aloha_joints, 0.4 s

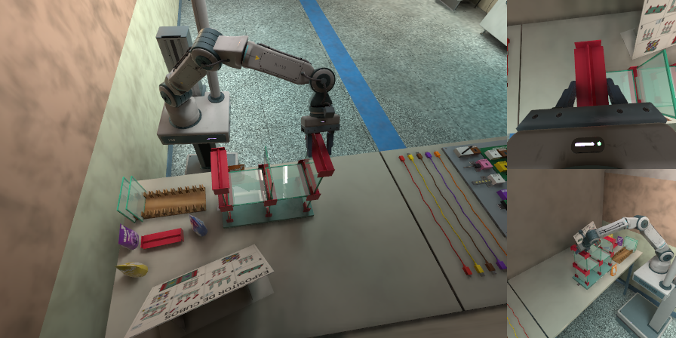R joints -49 38 25 66 -51 67 77, 469 552 1207, 58 5 -81, 9 -100 0, 55. Torso joints 594. Base. Camera 907 322 1825, -53 1 -85, 4 100 -1
[-0.856, 0.672, 0.434, 1.149, -0.894, 1.176, 1.352, 0.50, 0.594, 0.000, 0.000, 0.000]

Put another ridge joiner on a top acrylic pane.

[-0.854, 0.667, 0.432, 1.175, -0.897, 1.156, 1.361, 0.41, 0.594, 0.000, 0.000, 0.000]
